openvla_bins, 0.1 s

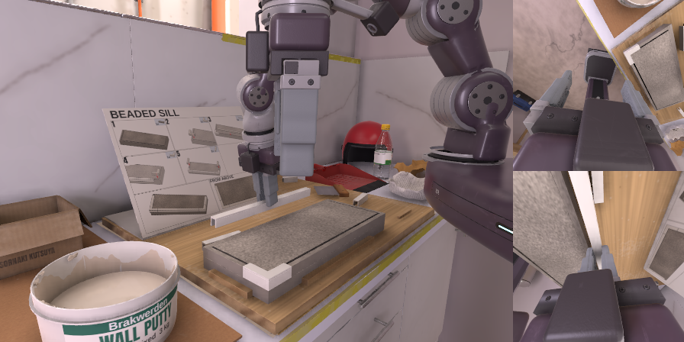R 23 57 718, 11 91 40, -73 -20 66, 15. L 35 -19 342, -1 98 21, 0 -21 98, 94. Base. Camera 312, 1 -98 -22

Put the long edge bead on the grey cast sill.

142 131 118 128 127 129 0 128 128 128 128 128 128 255 128 128 128
